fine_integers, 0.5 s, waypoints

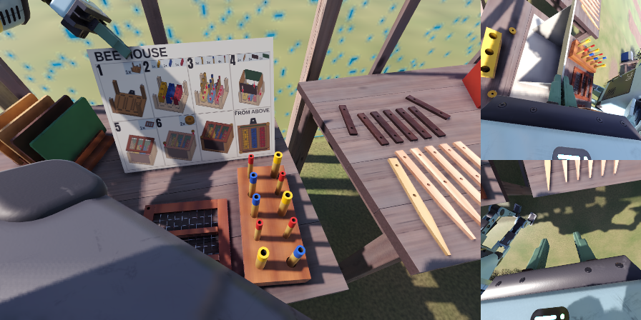R 440 -368 302, 0 0 -100, 70 -72 0, 48. L 494 497 258, 10 -73 -67, -70 -53 48, 3. Base. Head 29 52. Camera 189 36 479, 55 30 -78, 48 -88 0
44002,-36805,30168,-29089,-11803,6,4827,49373,49684,25777,22054,-8473,5075,295,0,0,0,5002,8989

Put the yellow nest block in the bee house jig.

44003,-36802,30173,-29091,-11770,-91,4827,50012,48964,25675,22099,-8520,5227,397,-17,6,-4,4997,8987
